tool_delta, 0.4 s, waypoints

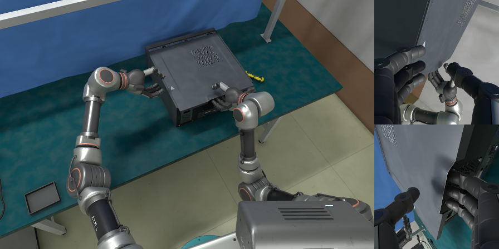R 171 862 638, -50 62 61, 40 79 -47, 37, tips 0 -34 145, 23 21 146, 0 21 146, -23 21 146. L -67 810 651, 78 49 40, 30 -84 46, 30, tips 0 25 145, 23 -23 147, 0 -23 147, -23 -23 147. Base. Camera 1786, 5 87 50, 100 -5 0

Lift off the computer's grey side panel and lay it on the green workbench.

R500501501500500500488t500510500i500499500m500497500r500497500 L500500500501500500501t500500500i500500500m500500500r500500500 B500501500
